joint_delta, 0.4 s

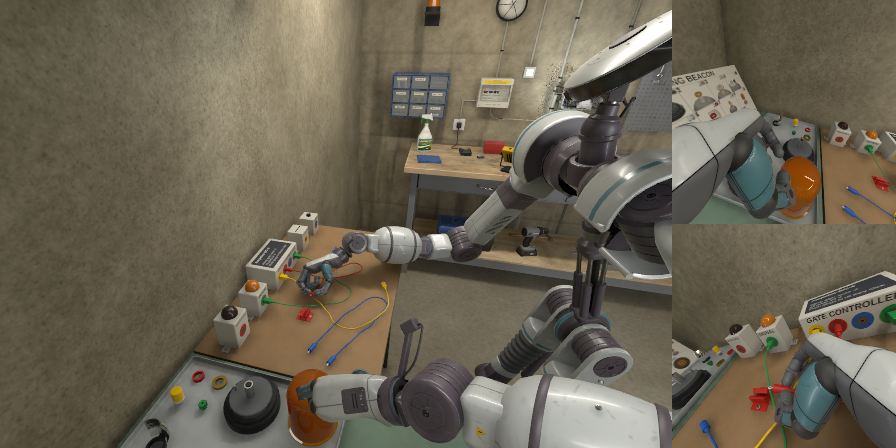R joints 27 21 -18 93 55 -46 37, 733 -70 30, 7 83 -55, 99 -12 -6, 0, tips 24 43 134, 28 70 136, 9 56 78. L joints 62 90 -68 119 61 -24 79, 601 397 220, 22 -60 -77, -94 -34 0, 11, tips 24 -36 133, 26 -81 135, 8 -54 93. Torso joints 547. Base. Camera 543 801 803, 10 -87 -49, -99 -11 -1

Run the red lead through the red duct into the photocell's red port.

R502496498498495501502501t501507497i501494497m500500501 Lt500500500i499499500m500500500 B500500500
